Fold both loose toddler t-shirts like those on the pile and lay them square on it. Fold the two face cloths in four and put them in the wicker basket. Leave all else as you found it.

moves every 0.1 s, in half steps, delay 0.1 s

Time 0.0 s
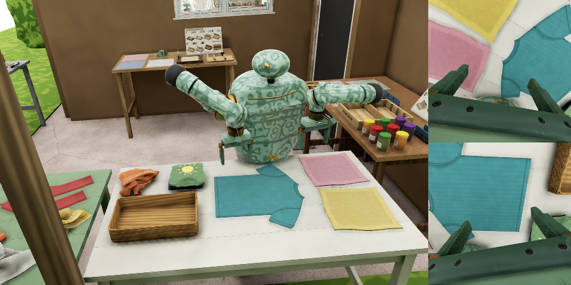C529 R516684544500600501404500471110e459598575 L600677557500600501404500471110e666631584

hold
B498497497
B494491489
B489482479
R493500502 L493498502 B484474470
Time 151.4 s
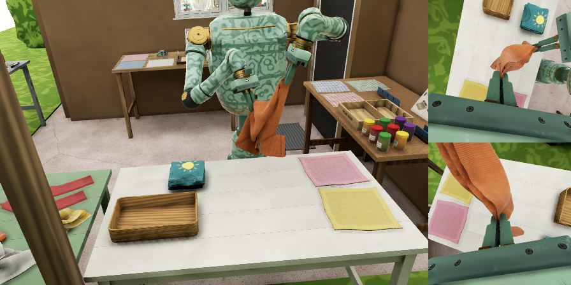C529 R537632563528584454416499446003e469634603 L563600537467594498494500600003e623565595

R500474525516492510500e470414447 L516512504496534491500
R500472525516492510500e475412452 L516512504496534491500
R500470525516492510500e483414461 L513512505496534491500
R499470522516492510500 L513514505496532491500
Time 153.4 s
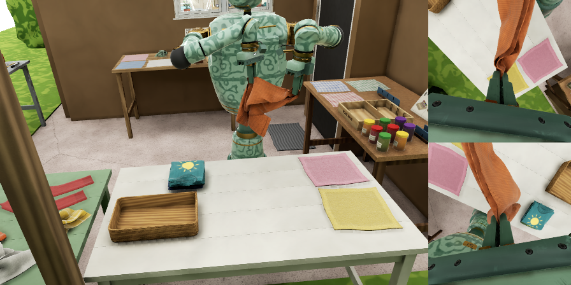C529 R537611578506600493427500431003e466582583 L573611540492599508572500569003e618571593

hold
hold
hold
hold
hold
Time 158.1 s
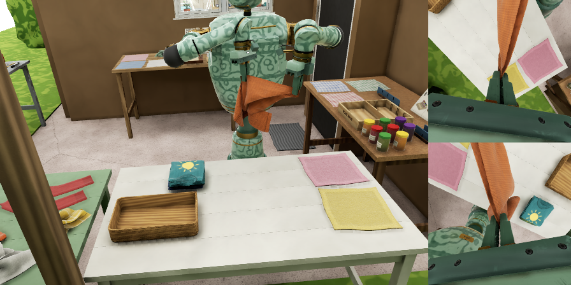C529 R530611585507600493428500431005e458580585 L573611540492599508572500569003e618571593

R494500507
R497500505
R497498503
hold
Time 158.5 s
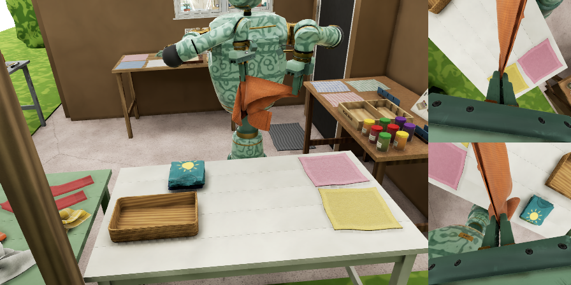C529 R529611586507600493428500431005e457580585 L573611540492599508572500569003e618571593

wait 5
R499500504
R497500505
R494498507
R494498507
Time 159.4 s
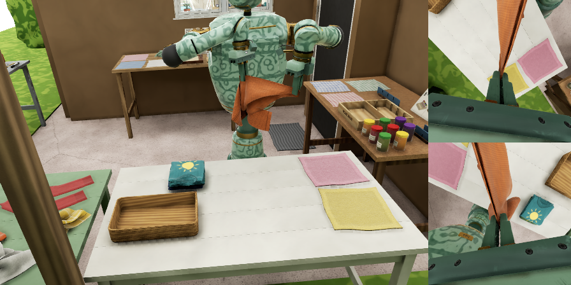C529 R529611586507600493428500431005e457580585 L573611540492599508572500569003e618571593

R494500507
R494500507
R496498507e500506500
R496498507e500506500
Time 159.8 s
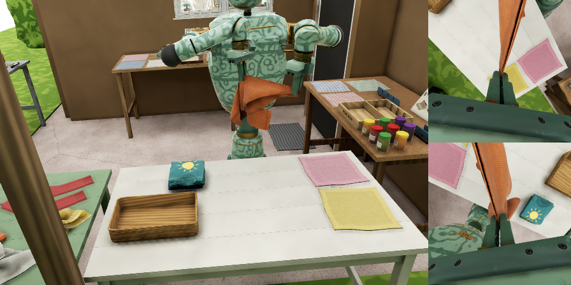C529 R528611587507599493427500431005e456580585 L573611540492599508572500569003e618571593

R496500507e496500501
hold
hold
hold
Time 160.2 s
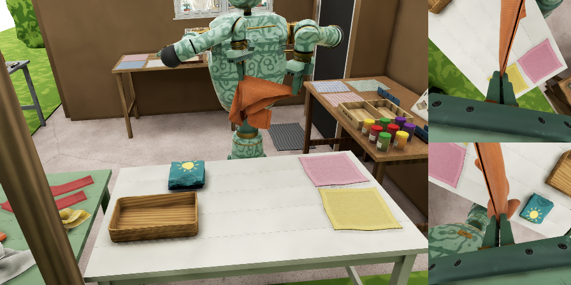C529 R527611588507600493428500431004e455580585 L573611540492599508572500569003e618571593

hold
hold
hold
hold
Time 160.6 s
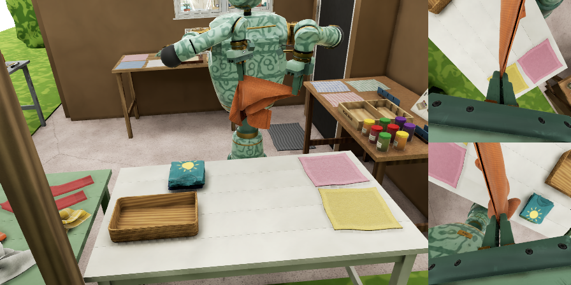C529 R527611588507600493428500431004e455580585 L573611540492599508572500569003e618571593

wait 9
R501514496493500494500 L500494500498498501500
R505532489488500489500 L498490500497496503500
R509546480483500484500 L498486500499496504500
R513554472478500480500e493602519 L498484500499496506500
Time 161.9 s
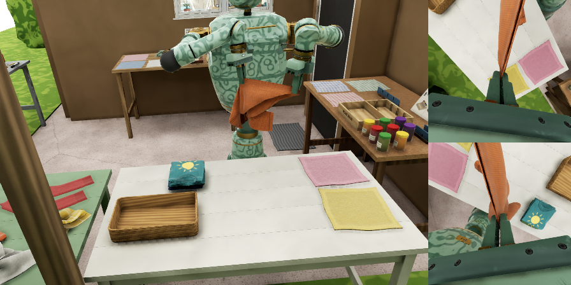C529 R528615586513598487428500431004e454585586 L573610540490599507571502571003e619571593

R517556471476500480500e497620528 L496484499499494506500
R520556470475500477500e500624541 L494484500499494506500
R520554468475500477500e503626554 L494482500496494507500
R521552466475500477500 L494482500496494507500
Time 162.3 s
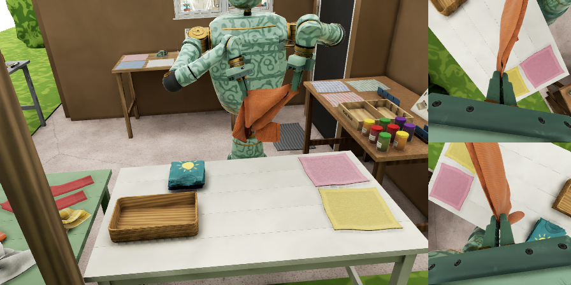C529 R532627580529591471428501430004e453610592 L572607539486599505567506574003e620570594

R523550465474502479500 L494482500500494506500
R526548463474502479500 L494484500502494507500
R526546461475502477500 L494484500503494505500
R529544458475502477500 L494484500503496505500
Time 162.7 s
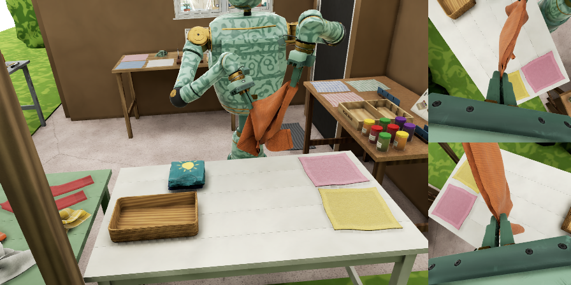C529 R538638572543579457428501430004e456634607 L570603539480598505563509577003e621569594

R531542456474502479500 L492484500503496505500
R534538455472500479500 L494484499501494504500
R538538454473500477500 L494482499502494507500
R538536454474500479500 L494482500502496507500
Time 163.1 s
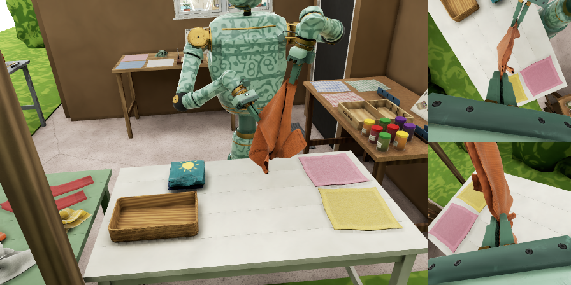C529 R546647562555562444428500431004e457644620 L569600539477597506560510579003e619567594

R531528465480500483500 L494486500501496504500
R522520477486500488500 L496490501
R511510488493500494500 L498494501501498502500
hold
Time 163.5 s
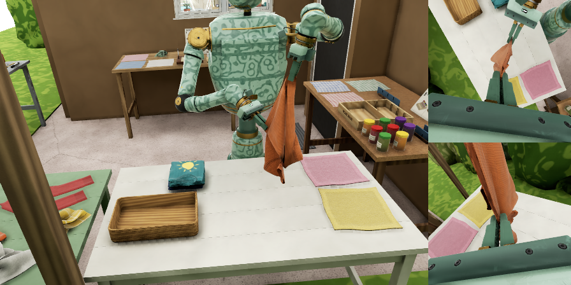C529 R552652555561548437428500431004e459648625 L568597539474596506558510581003e619566594

L500498500500500500500
hold
hold
R493496504500500500527
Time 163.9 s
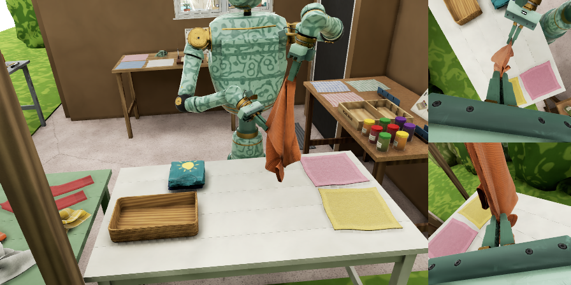C529 R552652555561547436428500431004e459648625 L568597539474596506558510581003e618566594

R488494507
R485490511
R482486516
R479484517
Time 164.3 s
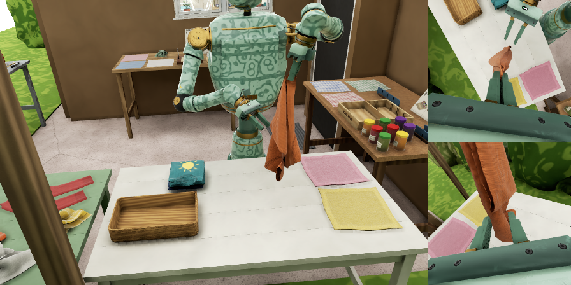C529 R549651557561547436428500431031e457648626 L568597539474596506558510581003e618566594

R481484520
R483486520
R484486521
R489486518
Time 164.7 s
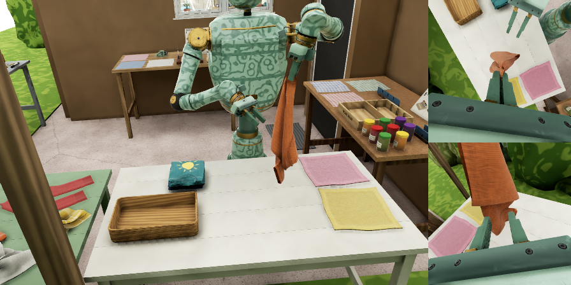C529 R545647561561547436428500431031e453647629 L568597539474596506558510581003e618566594

R495490513
R498496508
hold
hold
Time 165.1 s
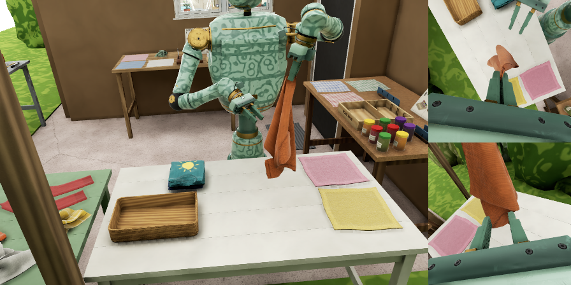C529 R544646563561547436428500431031e451647630 L568597539474596506558510581003e618566594

hold
hold
hold
hold
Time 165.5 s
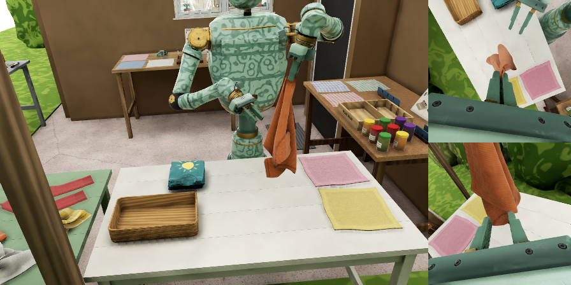C529 R544646563561547437428500431031e451647630 L568597539474596506558510581003e618566594

hold
hold
hold
hold
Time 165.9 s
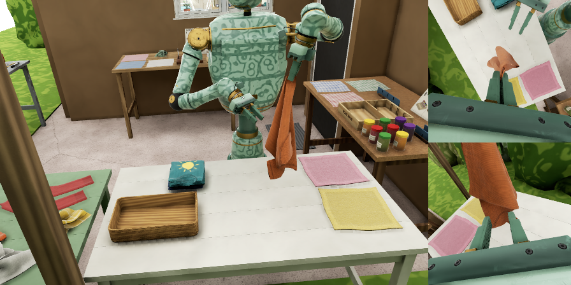C529 R544646563561547437428500431031e451647630 L568597539474596506558510581003e618566594

hold
hold
hold
hold
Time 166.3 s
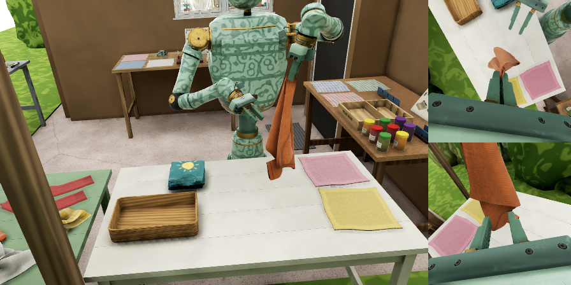C529 R544646563561547437428500431031e451647630 L568597539474596506558510581003e618566594

hold
hold
hold
hold
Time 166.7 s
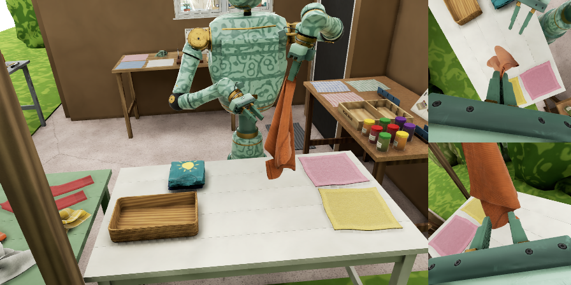C529 R544646563561547437428500431031e451647630 L568597539474596506558510581003e618566594

hold
hold
hold
hold
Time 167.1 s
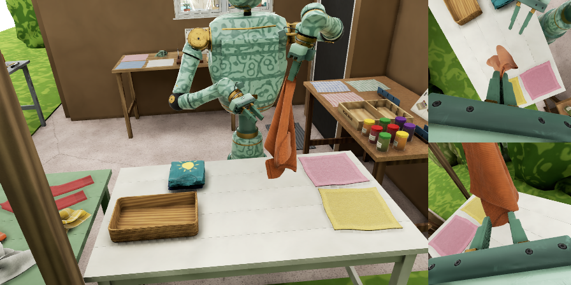C529 R544646563561547437428500431031e451647630 L568597539474596506558510581003e618566594

hold
hold
hold
hold
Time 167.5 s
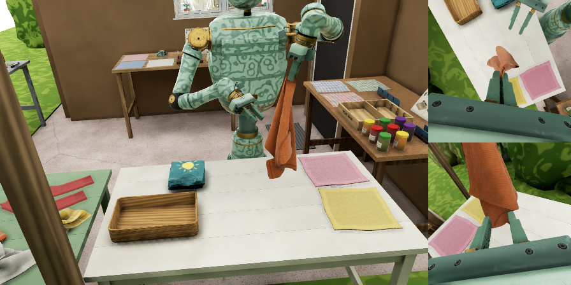C529 R544646563561547437428500431031e451647630 L568597539474596506558510581003e618566594

hold
hold
hold
hold
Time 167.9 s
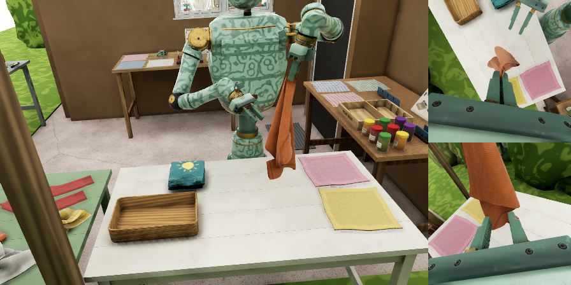C529 R544646563561547437428500431031e451647630 L568597539474596506558510581003e618566594

hold
hold
hold
hold
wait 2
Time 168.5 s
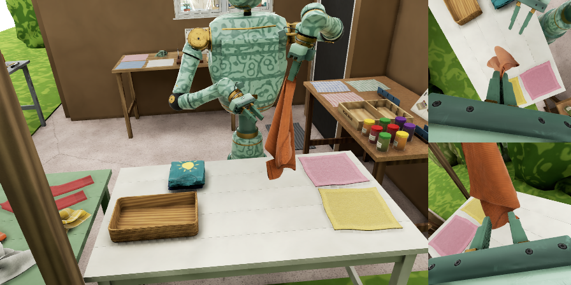C529 R544646563561547437428500431031e451647630 L568597539474596506558510581003e618566594

hold
hold
hold
hold
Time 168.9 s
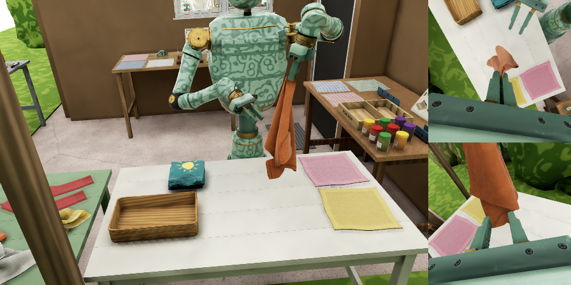C529 R544646563561547437428500431031e451647630 L568597539474596506558510581003e618566594

hold
R495498503500502500500 L498500500500492500500
R491498504500504500500 L497500497500482500500
R489496503498506500500 L497498497500474500500
R484496504498508500500 L495498495500470500500
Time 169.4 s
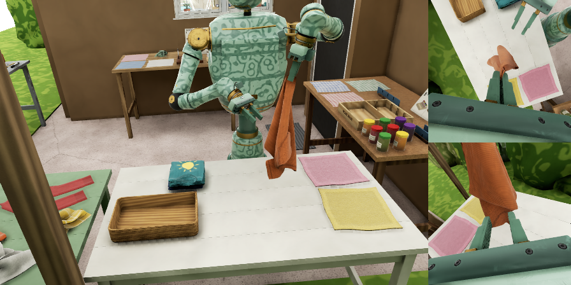C529 R543646563560547435427500432031e451647631 L567597538473596504550510586003e619566594

R484496504500508500500 L495498495500468502500
R485496502500508500500 L495498495500468502500
R487496503500508500500 L495498495500468500500e509486506
R487496503500508500500 L495500495500468500500
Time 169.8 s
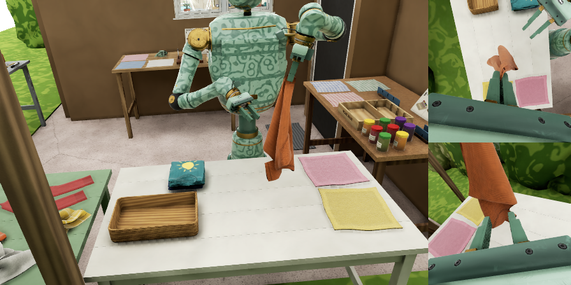C529 R539645564556547431423500437031e450648634 L566597537473596498528510595003e621565595

R487496501500508500500 L493498496500468500500
R487496501500508500500 L493498496500468500500
R489496501500508500500 L493498496500468500500
R491498502500508500500 L493498496500468500500
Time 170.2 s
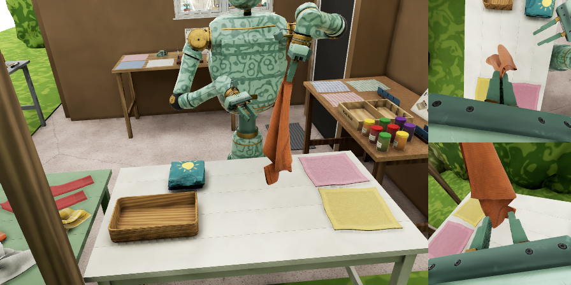C529 R537644564552547428419500441031e451649636 L565597535475596491504510599003e621562595

R492496500500508500500 L493500496500466500500
R492496500500508500500 L493500496500468502500
R494496500500508500500 L493498496500468500500
R496496501500510500500 L492498498500468500500
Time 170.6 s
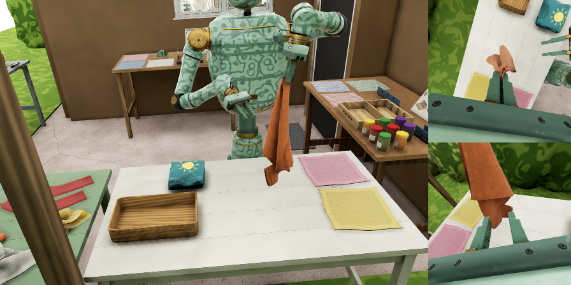C529 R535644564548547426416500446031e452651638 L563597534477596485479510597003e622560596

R494496499500510500500 L492498498498468500500
R495496495500508500500 L492498498500468500500
R496496493500508500500 L490498498500468500500
R496496491500508500500 L491500496500468500500
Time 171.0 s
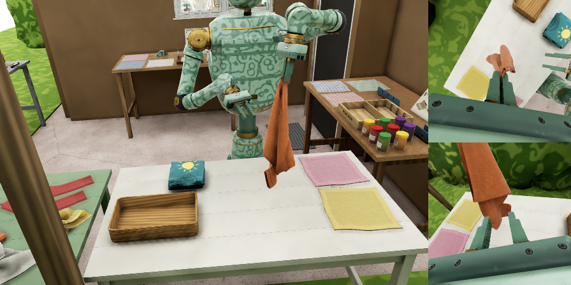C529 R534643563543547423412500452031e456652639 L561597534482596480456510589003e620558596

R497496489500508500500 L490498498500468500500
R497494487500508500500 L492498498500468500500
R498494485500508500500 L492498498500468500500
R498496483500508500500 L490498498500468502500
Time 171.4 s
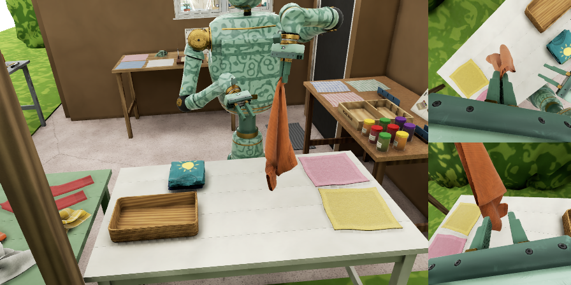C529 R533642560538547420409501458031e459653638 L559597533488596477436510576003e617555597

R498496483500510500500 L488498497498468500500
R499496481500510500500 L488500499500468500500
R499496481500508500500 L490498500500468500500
R500494482500508500500 L490498500500468500500
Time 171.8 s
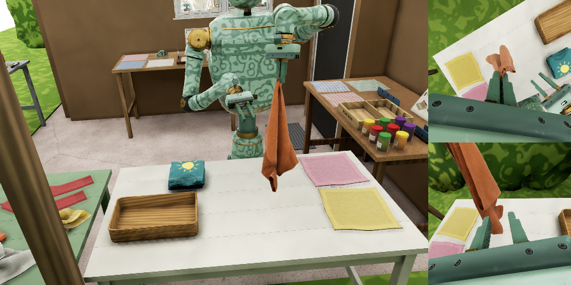C529 R533641556532547418407501464031e464654637 L557597532494596474419510558003e613552597

R500496484500506500500 L492498498500474500500
R501498488500504500500 L494498500500484500500
L498498501498492500500
hold
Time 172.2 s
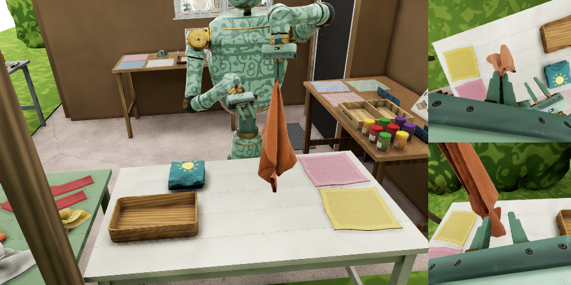C529 R533641553529547417405501468031e467654635 L556597532498596474411510544003e608550597

hold
hold
hold
hold
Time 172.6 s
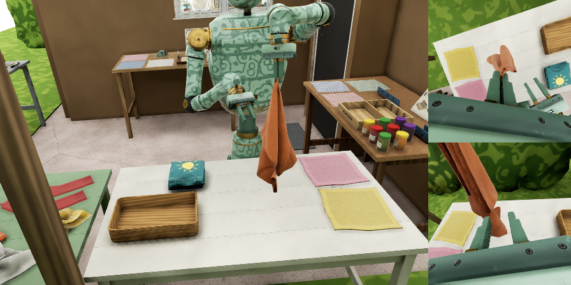C529 R533641553529547417405501468031e468654635 L556597532498596473410511543003e608550597

hold
hold
hold
hold
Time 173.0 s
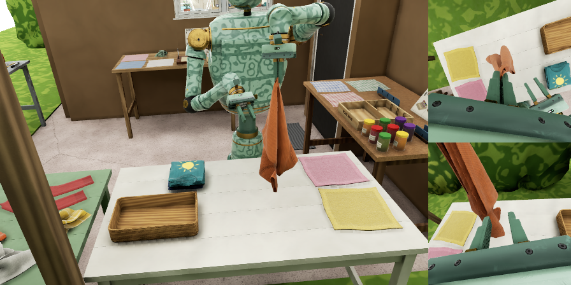C529 R533641553529547417405501468031e468654635 L556597532498596473410511543003e608550597

hold
hold
hold
hold
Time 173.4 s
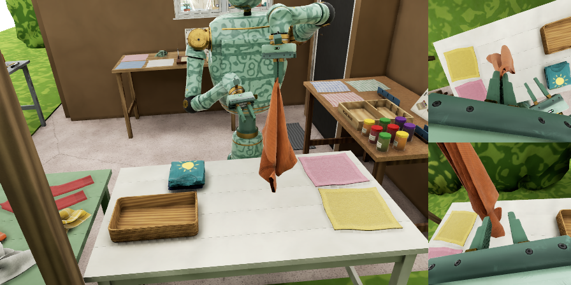C529 R533641553529547417405501468031e467654635 L556597532498596473410511543003e608550597

hold
hold
hold
hold
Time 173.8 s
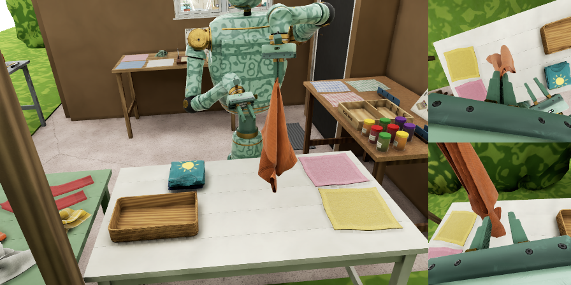C529 R533641553529547417405501468031e467654635 L556597532498596473410511543003e608550597

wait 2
R507502498500506502496
R516506494500512502500
R525508490500516500500
R532508489500518500500
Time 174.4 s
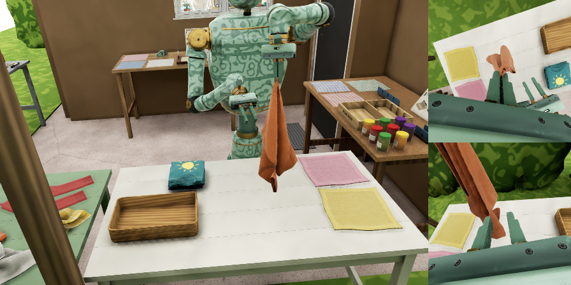C529 R535642552524547415404500473027e471654635 L555597532499596473410511543003e608550597

R533508490500518500500e555500495
R532510489500518500500
R525508492500516502500
R516504496500510502500
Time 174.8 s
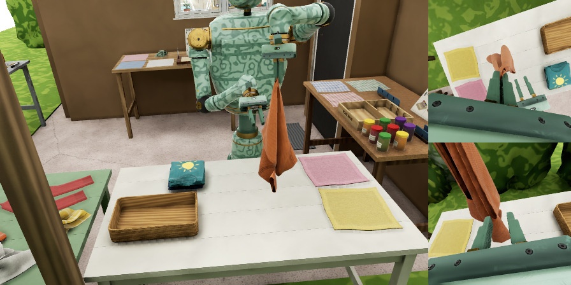C529 R542644549512547413401500487027e484655634 L556597532499596473410511543003e608550597

R509502498498504500500
R502500500
hold
hold
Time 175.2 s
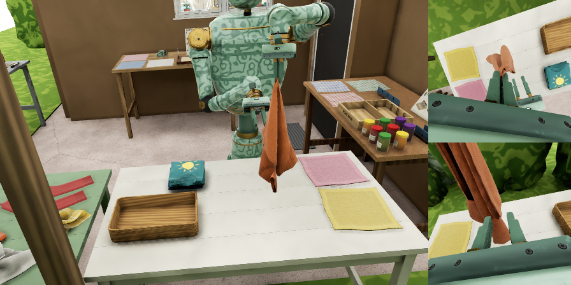C529 R544644548509546412400500490027e488654634 L556597532498596473410511543003e608550597

hold
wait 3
R503500495500500500497
R509502488
R509506480 L500500500
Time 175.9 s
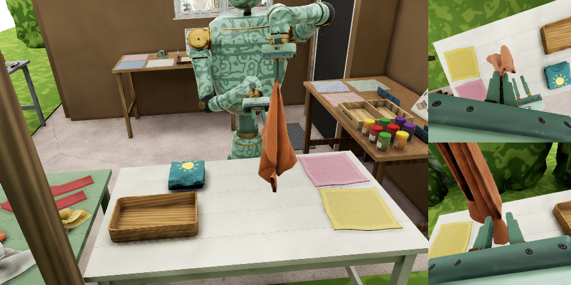C529 R544644547509546412401500490024e488654634 L556597532499596473410511543003e608550597

R508508477
R506510475
R502512476
R500510482
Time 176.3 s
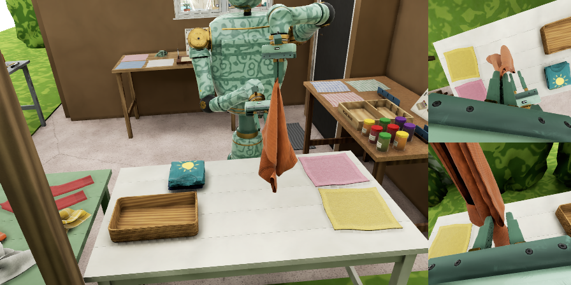C529 R546646542509546412400500490024e489653630 L556597532498596473410511543003e608550597

R501508488
R501504494
hold
hold
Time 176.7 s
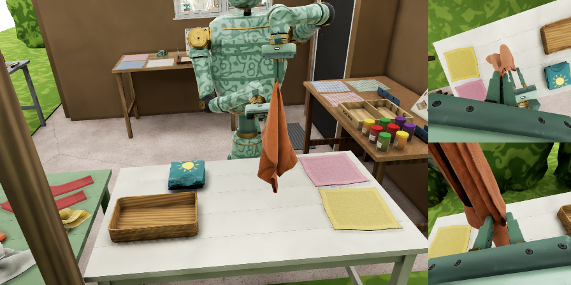C529 R546648539509546412401500490024e489652628 L556597532498596473410511543003e608550597

hold
hold
hold
hold
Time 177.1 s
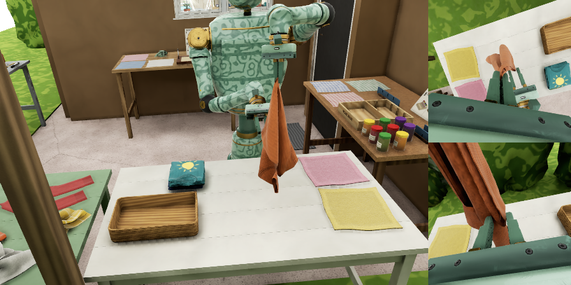C529 R546648539509546412401500490024e489652628 L556597532498596473410511543003e608550597

R500500502500500500490
R500500502500500500490
R500498500500500500490
R500498500500500500493
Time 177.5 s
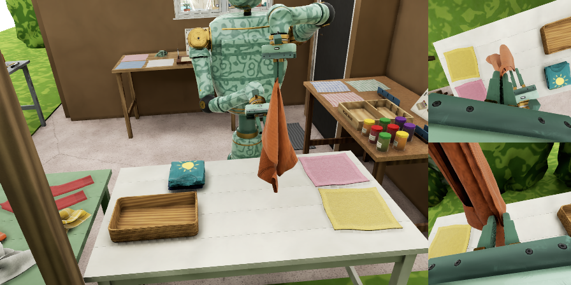C529 R546648539509546412401500490013e488652629 L556597532498596473410511543003e608550597

R500498500500500500493
hold
R500500502500500500495
R500500502
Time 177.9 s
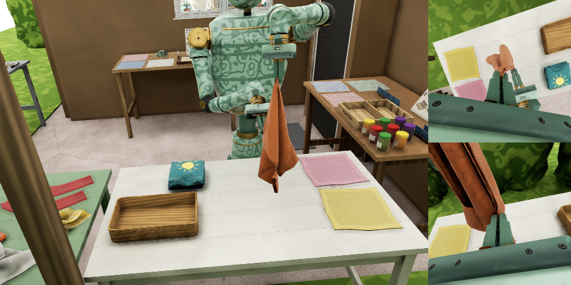C529 R546648539509546412401500490002e489652628 L556597532498596473410511543003e608550597

hold
hold
hold
hold
hold
